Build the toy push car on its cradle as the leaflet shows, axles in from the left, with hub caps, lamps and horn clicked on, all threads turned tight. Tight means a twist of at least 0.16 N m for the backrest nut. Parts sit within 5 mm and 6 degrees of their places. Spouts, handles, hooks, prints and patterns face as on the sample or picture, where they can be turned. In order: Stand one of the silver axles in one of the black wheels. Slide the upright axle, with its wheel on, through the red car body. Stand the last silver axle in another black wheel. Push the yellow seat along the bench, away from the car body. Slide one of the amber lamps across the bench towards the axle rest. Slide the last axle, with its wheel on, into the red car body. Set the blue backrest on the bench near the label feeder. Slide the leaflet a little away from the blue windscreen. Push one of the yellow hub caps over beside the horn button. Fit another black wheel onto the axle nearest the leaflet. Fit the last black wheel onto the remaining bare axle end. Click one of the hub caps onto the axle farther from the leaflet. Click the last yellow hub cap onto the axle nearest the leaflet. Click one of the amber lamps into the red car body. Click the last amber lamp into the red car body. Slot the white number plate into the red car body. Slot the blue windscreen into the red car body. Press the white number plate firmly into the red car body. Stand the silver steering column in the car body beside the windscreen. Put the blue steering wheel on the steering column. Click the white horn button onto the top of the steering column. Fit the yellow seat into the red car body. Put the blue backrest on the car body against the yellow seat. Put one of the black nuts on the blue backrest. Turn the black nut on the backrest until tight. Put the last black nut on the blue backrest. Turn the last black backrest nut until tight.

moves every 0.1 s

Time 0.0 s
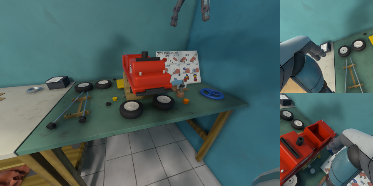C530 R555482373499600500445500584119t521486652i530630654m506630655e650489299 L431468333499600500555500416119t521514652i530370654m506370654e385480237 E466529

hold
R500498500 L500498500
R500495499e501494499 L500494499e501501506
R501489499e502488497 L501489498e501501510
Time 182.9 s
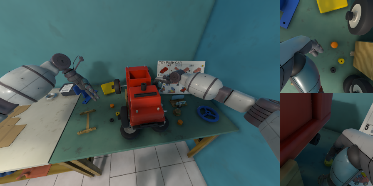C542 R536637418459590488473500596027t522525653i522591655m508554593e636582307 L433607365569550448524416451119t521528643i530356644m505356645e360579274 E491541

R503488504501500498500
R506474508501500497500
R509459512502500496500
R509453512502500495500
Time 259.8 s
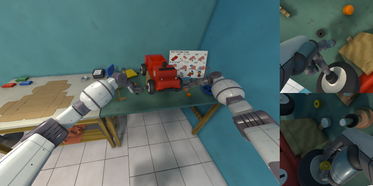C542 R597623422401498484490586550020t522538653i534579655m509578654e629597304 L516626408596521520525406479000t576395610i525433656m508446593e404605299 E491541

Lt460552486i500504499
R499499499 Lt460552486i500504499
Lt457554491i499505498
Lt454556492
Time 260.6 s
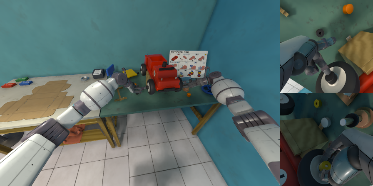C542 R597624422401498484490586550020t522538653i534579655m509578654e629597304 L517626408596521519525405479000t581392604i525434655m508446593e404606298 E491541

Lt453557492i501510496
Rt503525492i498487496m500489496 L499498498t454555493i501511496
R498499500t501509498i499496499m500496499 L490497496t452557492
Rt500499500i500501500m500501500 L479495493501501501500t454555493i502512496
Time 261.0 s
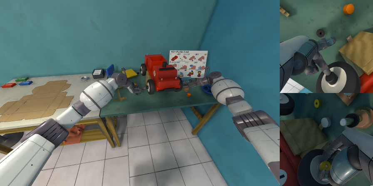C542 R597624422401498484490586550021t522537653i534579655m509578654e629597304 L515626407596521519525405479000t581392604i525437654m508446593e403606298 E491541

L469491487503504505500t452557492i501508497
Ri500501500 L463487482505508508500t452557492i499498501
Rt500500499i500501500m500501500 L462482479507511511500t453556492i499494502e465480489
Rt500498500i500503500m500503500 L462481478507512512500t453556493i499495502e465477489
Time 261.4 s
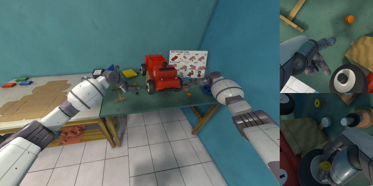C542 R597623422401498484490586550024t521536653i534580655m509580654e629597304 L501621400595530512532410470000t581393604i525436655m508446593e391601293 E491541

Rt500493500i500507500m500507500 L463481477507512512500t454555493i499497501e467477489
R502499500t500490500i499511500m500512500 L463482477506512512500t454555493i500499501e469478487
R511499502i499511499m500509500 L463482477506512512500t452557492i500499500
R520497503500499499500i499505500m500504500 L463481477507512512500t451557491
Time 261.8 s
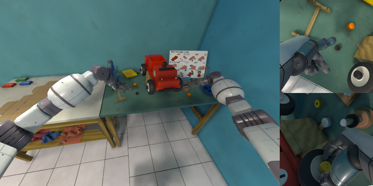C542 R598623422401497483489586550043t521527653i534591655m509591654e629596305 L485614391589545501540420455000t581392604i524429657m508446593e378592288 E491541

R519491502500499498500t500499500i501500500 L465483478506512512500t453555493i500501500
R511481502500499497500i500498500 L469484480505511511500t453555493i500499499
R504474500501498495500i500498500 L477487485504508508500t453556492
R499470499501497494500 L486493490503505505500t451557492i501501500
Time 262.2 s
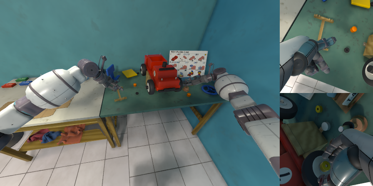C542 R604617423402502482492586550044t521526653i534591654m509591654e630591307 L472608382581558493544431443000t581392604i524429657m508446593e368585282 E491541

R497464498502497493500 L493497496t451557492i501500499
R495456498502497493500 Lt455555491i500500499
R493449497503496491500 Lt460552486i500503499
R490446496504495490500e512477501 Lt458554485i499502499
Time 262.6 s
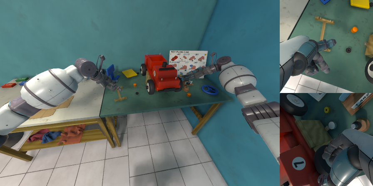C542 R602600421404514477500585553044t521526653i533590655m509591654e635585306 L470608381580560492545433441000t580393606i524429657m508446593e367584281 E491541

R485445494505494490500e510476501 Lt455556490i499500499e499496500
R481446494506494490500 Lt455554493
R478446497507494490500 Lt455554493
R477449500508494491500 Lt455555493
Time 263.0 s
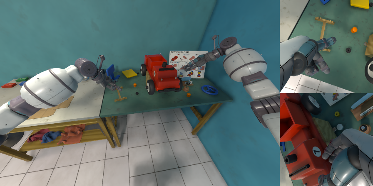C542 R595578419409531472508579560044t521526653i533590655m509591654e637576308 L470608381580560492545433441000t581392604i524429656m508446593e367583281 E491541

R474450505510493492500 L500500500t453556492
R471452507511491493500 Lt454555492
R468457506511491495500 Lt454555493
R469463505510491497500 Lt454555492
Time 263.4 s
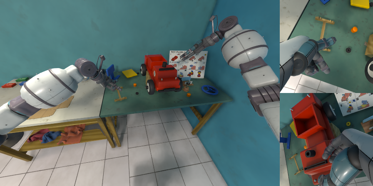C542 R583558421417545468508568572044t521526653i533590655m509591654e632567315 L470608381580560492545433441000t581392604i524429656m508446593e367583281 E491541

R476473504508493499500 Lt454555493
R485482502505495500500e494491507 Lt454555493i499499499
R493492501 Lt452557491i500499499
R498497500501499501500 Lt453555493
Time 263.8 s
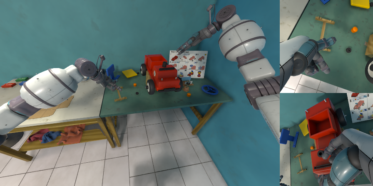C542 R576550421420549465504562578044t521526653i533590655m509591654e629563319 L470607381580560492545433441000t581393604i524429656m508446593e367583281 E491541

R500499500 Lt453555493
Lt453556492
Lt453555493
Lt451557492 B506498500
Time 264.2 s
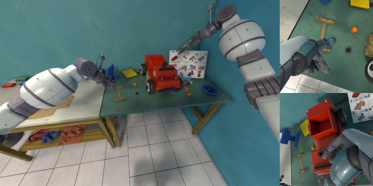C542 R576549421420548465503562579044t521526653i533590655m509591654e629563319 L470607381580560492545433441000t581393604i524429656m508446593e367583281 E491541

Lt451557492 B516494500
Lt455554492 B528489500
Lt460552486i499500499 B539485500
Lt460552487 B549482500
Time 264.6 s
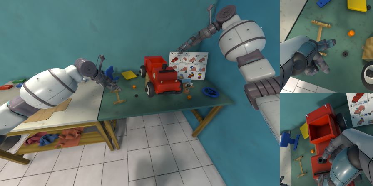C541 R576549422420548465503561579044t521526653i533590655m509591654e629563320 L470607381580560493545433441000t580393606i524429657m508446593e367583282 E491541

Lt457554492 B556479500
Lt454556492i498500499 B560477500
Lt454556492 B562477500
Lt455555493i499500499 B562477500
